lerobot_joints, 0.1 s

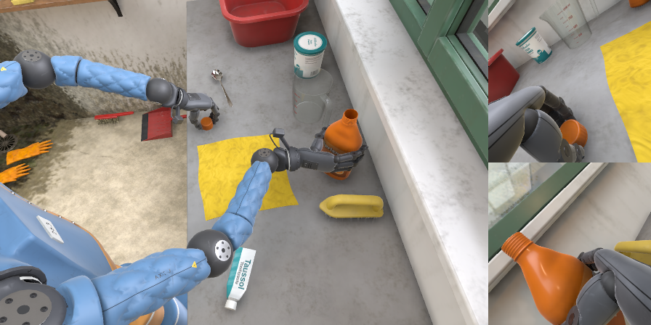R joints 53 14 -51 43 131 64 11, 753 -358 1043, 99 -12 -4, -12 -99 -1, 88, tips 16 -4 123, 29 104 122, 6 97 126, -17 99 122. L joints 80 16 -106 66 54 -41 55, 635 60 926, 0 0 -100, -95 30 0, 29, tips 17 -23 123, 26 -70 125, 6 -67 124, -14 -43 56. Torso joints 462. Camera 212 -523 1764, 38 39 -84, 63 -77 -7
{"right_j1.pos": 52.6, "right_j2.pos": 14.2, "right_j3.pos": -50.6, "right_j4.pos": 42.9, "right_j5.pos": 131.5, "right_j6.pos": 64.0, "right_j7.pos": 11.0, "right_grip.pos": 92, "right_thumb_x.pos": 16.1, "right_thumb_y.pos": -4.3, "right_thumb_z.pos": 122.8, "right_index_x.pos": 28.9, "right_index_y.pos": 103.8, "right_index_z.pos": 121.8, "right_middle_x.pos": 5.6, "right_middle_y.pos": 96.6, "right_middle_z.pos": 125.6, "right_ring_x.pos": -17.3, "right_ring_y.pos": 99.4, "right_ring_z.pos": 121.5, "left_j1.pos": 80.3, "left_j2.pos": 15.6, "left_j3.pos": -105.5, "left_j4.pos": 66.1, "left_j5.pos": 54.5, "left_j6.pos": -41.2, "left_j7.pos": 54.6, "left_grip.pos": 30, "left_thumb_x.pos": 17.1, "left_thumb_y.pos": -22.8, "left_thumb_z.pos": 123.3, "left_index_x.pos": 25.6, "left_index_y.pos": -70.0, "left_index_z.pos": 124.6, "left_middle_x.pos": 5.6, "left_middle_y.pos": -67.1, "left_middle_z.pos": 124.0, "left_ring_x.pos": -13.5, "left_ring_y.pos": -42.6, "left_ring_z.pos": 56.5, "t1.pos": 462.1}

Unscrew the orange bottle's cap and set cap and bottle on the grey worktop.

{"right_j1.pos": 52.8, "right_j2.pos": 14.0, "right_j3.pos": -50.8, "right_j4.pos": 42.8, "right_j5.pos": 131.9, "right_j6.pos": 63.8, "right_j7.pos": 10.5, "right_grip.pos": 76, "right_thumb_x.pos": 17.3, "right_thumb_y.pos": 24.9, "right_thumb_z.pos": 122.9, "right_index_x.pos": 32.4, "right_index_y.pos": 83.1, "right_index_z.pos": 125.8, "right_middle_x.pos": 3.6, "right_middle_y.pos": 72.6, "right_middle_z.pos": 122.6, "right_ring_x.pos": -19.8, "right_ring_y.pos": 89.4, "right_ring_z.pos": 123.5, "left_j1.pos": 80.0, "left_j2.pos": 15.4, "left_j3.pos": -105.6, "left_j4.pos": 65.6, "left_j5.pos": 54.6, "left_j6.pos": -41.0, "left_j7.pos": 54.5, "left_grip.pos": 15, "left_thumb_x.pos": 23.4, "left_thumb_y.pos": -65.6, "left_thumb_z.pos": 104.1, "left_index_x.pos": 23.6, "left_index_y.pos": -44.7, "left_index_z.pos": 115.7, "left_middle_x.pos": 5.6, "left_middle_y.pos": -47.7, "left_middle_z.pos": 115.1, "left_ring_x.pos": -13.3, "left_ring_y.pos": -41.8, "left_ring_z.pos": 57.1, "t1.pos": 462.0}
